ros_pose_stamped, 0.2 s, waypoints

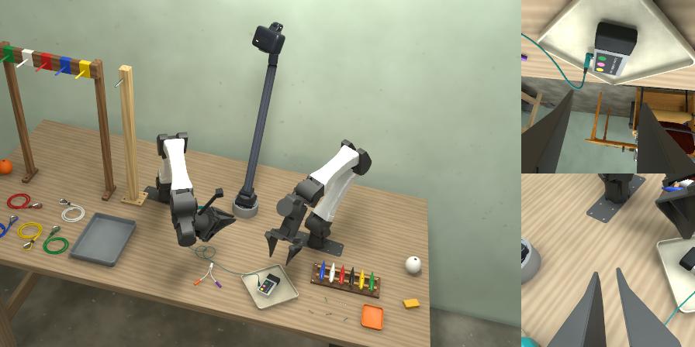R 250 27 188, -54 66 -52, 74 67 8, 16. L 277 212 100, 63 -14 -76, 20 98 -2, 58. Camera 1550 431 1502, -75 -19 -63, -31 94 9
right_pose: {position: {x: 0.2501, y: 0.0274, z: 0.1884}, orientation: {x: -0.336, y: -0.804, z: -0.229, w: 0.435}}
right_gripper: {position: 0.0157}
left_pose: {position: {x: 0.2768, y: 0.2124, z: 0.1003}, orientation: {x: 0.089, y: 0.935, z: -0.043, w: 0.341}}
left_gripper: {position: 0.0582}

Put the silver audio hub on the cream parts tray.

finished: true
